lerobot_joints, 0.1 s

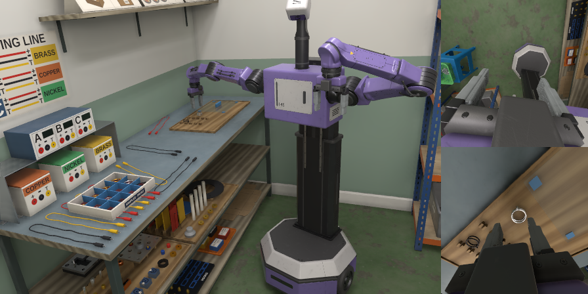R joints 150 79 -115 39 84 -93 12, -49 -842 75, 0 1 -100, -99 17 0, 49. L joints 152 77 66 130 -1 -141 111, 316 280 302, 0 0 -100, 0 -100 0, 94. Torso joints 713. Base. Camera 1540 904 714, -66 -65 -37, -68 73 -8
{"right_j1.pos": 149.8, "right_j2.pos": 78.7, "right_j3.pos": -114.5, "right_j4.pos": 38.7, "right_j5.pos": 83.6, "right_j6.pos": -92.8, "right_j7.pos": 11.6, "right_grip.pos": 52, "left_j1.pos": 151.8, "left_j2.pos": 77.4, "left_j3.pos": 66.3, "left_j4.pos": 130.0, "left_j5.pos": -0.8, "left_j6.pos": -141.1, "left_j7.pos": 110.7, "left_grip.pos": 100, "t1.pos": 713.2, "forward.pos": 0.0, "left.pos": 0.0, "turn_left.pos": 0.0}

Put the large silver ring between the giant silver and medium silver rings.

{"right_j1.pos": 147.1, "right_j2.pos": 82.4, "right_j3.pos": -115.9, "right_j4.pos": 34.9, "right_j5.pos": 88.3, "right_j6.pos": -93.4, "right_j7.pos": 10.9, "right_grip.pos": 52, "left_j1.pos": 151.8, "left_j2.pos": 77.5, "left_j3.pos": 66.3, "left_j4.pos": 130.1, "left_j5.pos": -0.9, "left_j6.pos": -141.2, "left_j7.pos": 110.7, "left_grip.pos": 100, "t1.pos": 713.5, "forward.pos": -0.1, "left.pos": 0.0, "turn_left.pos": 0.0}
